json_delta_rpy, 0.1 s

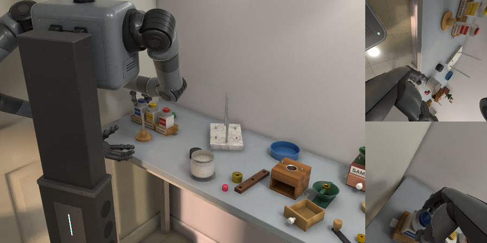R 517 60 106, -1 1 -100, 86 -51 -1, 44, tips 16 15 124, 26 75 125, 6 74 125, -13 40 60. L 100 -68 143, 20 -91 35, -35 27 90, 96, tips 17 13 122, 29 -106 123, 6 -107 125, -18 -107 121. Base. Camera -967 -681 818, 84 30 -45, 34 -94 0

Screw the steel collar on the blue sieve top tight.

{"right": {"position": {"x": 0.1, "y": -0.6, "z": -0.7}, "rotation": {"roll": 0.0, "pitch": 0.0, "yaw": 0.4}, "grip": 0.30, "thumb": {"thumb_x": -0.9, "thumb_y": -4.8, "thumb_z": 1.1}, "index": {"index_x": 0.0, "index_y": 3.0, "index_z": 0.8}, "middle": {"middle_x": 0.0, "middle_y": 1.6, "middle_z": 0.6}, "ring": {"ring_x": -0.1, "ring_y": 0.0, "ring_z": 1.5}}}
